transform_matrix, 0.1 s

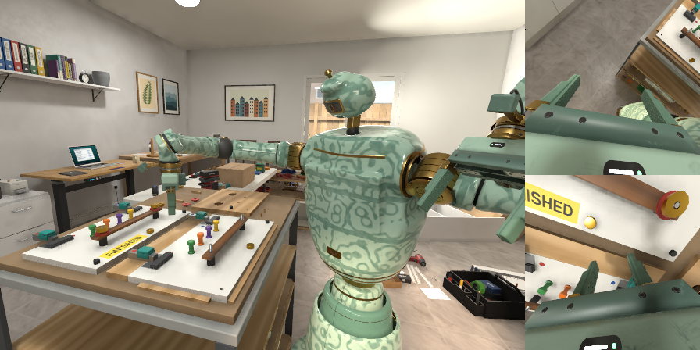R 580 -325 102, 0 -1 -100, -32 -95 1, 52. L 369 372 254, 54 -22 -81, -38 -92 -1, 110. Base. Camera 809 489 376, -57 -80 -20, -81 58 2
right matrix: 0.948 -0.318 0.002 0.580 -0.318 -0.948 -0.010 -0.325 0.005 0.008 -1.000 0.102; gripper: 0.052
left matrix: 0.748 -0.381 0.544 0.369 -0.313 -0.925 -0.217 0.372 0.586 -0.008 -0.810 0.254; gripper: 0.110
base: 0.000 0.000 0.000

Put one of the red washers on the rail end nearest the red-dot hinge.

right matrix: 0.954 -0.301 0.002 0.574 -0.301 -0.954 -0.010 -0.337 0.005 0.009 -1.000 0.100
left matrix: 0.748 -0.381 0.544 0.369 -0.313 -0.925 -0.217 0.372 0.585 -0.007 -0.811 0.254
